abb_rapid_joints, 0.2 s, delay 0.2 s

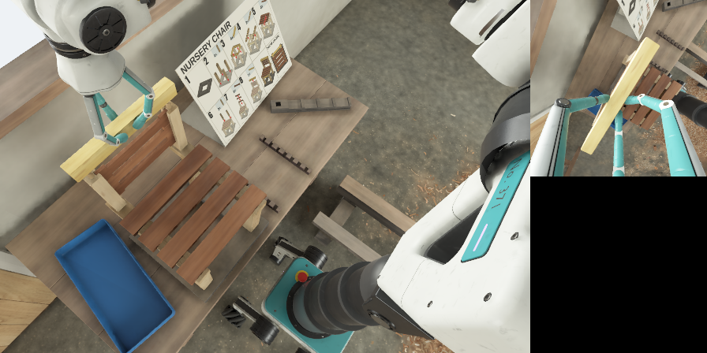R joints 94 15 -94 100 93 -86 -95, 536 72 420, 0 0 -100, -100 0 0, 26, tips 0 -25 199, 15 9 198, -14 9 198. Torso joints 468. Base. Camera 176 205 966, 18 -36 -92, -79 -60 8
MoveAbsJ [94.3,15.1,-94.1,100.0,93.2,-86.5,-95.1], vmax, fine, tool0;
g_MoveTo 26.4;
Set_thumb [0.0,-25.0,199.3];
Set_index [14.6,8.6,198.2];
Set_middle [-14.4,8.7,198.4];
Set_torso [468.4];
Set_base [0.0,0.0,0.0];

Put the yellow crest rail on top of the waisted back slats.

MoveAbsJ [93.8,15.3,-94.2,100.2,92.7,-85.9,-95.2], vmax, fine, tool0;
g_MoveTo 11.3;
Set_thumb [0.0,-9.9,195.1];
Set_index [13.5,-1.1,196.2];
Set_middle [-13.4,-1.3,196.4];
